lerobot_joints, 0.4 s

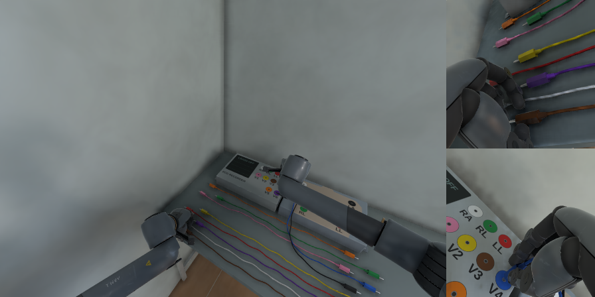R joints 40 47 -54 89 17 -64 75, 688 -234 96, 13 -4 -99, 95 -30 13, 2, tips 17 38 123, 24 57 125, 6 56 124, -14 43 56. L joints 6 42 -44 114 6 -60 50, 495 152 5, 0 0 -100, -99 15 0, 8, tips 18 -29 108, 25 -64 109, 6 -44 75, -13 -40 67. Torso joints 619. Base. Camera 137 3 668, 80 2 -61, 3 -100 0
{"right_j1.pos": 39.7, "right_j2.pos": 47.0, "right_j3.pos": -54.3, "right_j4.pos": 89.3, "right_j5.pos": 17.0, "right_j6.pos": -63.7, "right_j7.pos": 74.9, "right_grip.pos": 2, "right_thumb_x.pos": 16.7, "right_thumb_y.pos": 38.0, "right_thumb_z.pos": 122.9, "right_index_x.pos": 24.4, "right_index_y.pos": 57.1, "right_index_z.pos": 125.2, "right_middle_x.pos": 5.6, "right_middle_y.pos": 56.1, "right_middle_z.pos": 124.0, "right_ring_x.pos": -13.6, "right_ring_y.pos": 43.2, "right_ring_z.pos": 56.2, "left_j1.pos": 6.0, "left_j2.pos": 42.2, "left_j3.pos": -44.5, "left_j4.pos": 113.9, "left_j5.pos": 5.6, "left_j6.pos": -59.8, "left_j7.pos": 50.4, "left_grip.pos": 9, "left_thumb_x.pos": 17.5, "left_thumb_y.pos": -29.0, "left_thumb_z.pos": 107.8, "left_index_x.pos": 25.5, "left_index_y.pos": -63.8, "left_index_z.pos": 108.8, "left_middle_x.pos": 5.6, "left_middle_y.pos": -43.6, "left_middle_z.pos": 74.9, "left_ring_x.pos": -13.1, "left_ring_y.pos": -40.4, "left_ring_z.pos": 67.0, "t1.pos": 618.9, "forward.pos": 0.0, "left.pos": 0.0, "turn_left.pos": 0.0}

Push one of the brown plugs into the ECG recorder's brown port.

{"right_j1.pos": 39.0, "right_j2.pos": 46.0, "right_j3.pos": -54.8, "right_j4.pos": 87.3, "right_j5.pos": 15.7, "right_j6.pos": -62.0, "right_j7.pos": 75.4, "right_grip.pos": 0, "right_thumb_x.pos": 21.2, "right_thumb_y.pos": 69.1, "right_thumb_z.pos": 107.3, "right_index_x.pos": 22.9, "right_index_y.pos": 38.5, "right_index_z.pos": 116.6, "right_middle_x.pos": 5.6, "right_middle_y.pos": 41.6, "right_middle_z.pos": 115.9, "right_ring_x.pos": -13.5, "right_ring_y.pos": 43.2, "right_ring_z.pos": 56.1, "left_j1.pos": 6.0, "left_j2.pos": 41.9, "left_j3.pos": -44.7, "left_j4.pos": 113.1, "left_j5.pos": 5.3, "left_j6.pos": -59.1, "left_j7.pos": 50.4, "left_grip.pos": 0, "left_thumb_x.pos": 17.5, "left_thumb_y.pos": -33.1, "left_thumb_z.pos": 107.3, "left_index_x.pos": 25.5, "left_index_y.pos": -58.8, "left_index_z.pos": 108.8, "left_middle_x.pos": 5.6, "left_middle_y.pos": -43.6, "left_middle_z.pos": 75.4, "left_ring_x.pos": -13.2, "left_ring_y.pos": -40.1, "left_ring_z.pos": 66.5, "t1.pos": 618.7, "forward.pos": 0.0, "left.pos": 0.0, "turn_left.pos": 0.0}
